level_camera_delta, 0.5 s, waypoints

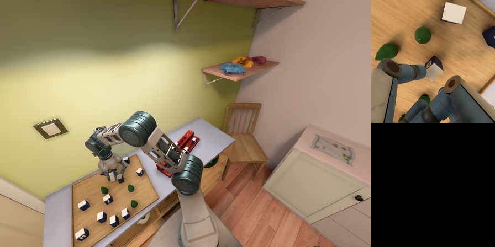R -403 679 390, 0 100 0, 92 0 39, 32, tips 0 -27 158, -23 0 98, 0 24 158, -21 0 125. Base. Camera 1575, 0 62 79, 100 0 0

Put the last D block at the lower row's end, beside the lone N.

R500544500500499500501t500500500i500500500m500501500r500500500 B500500500
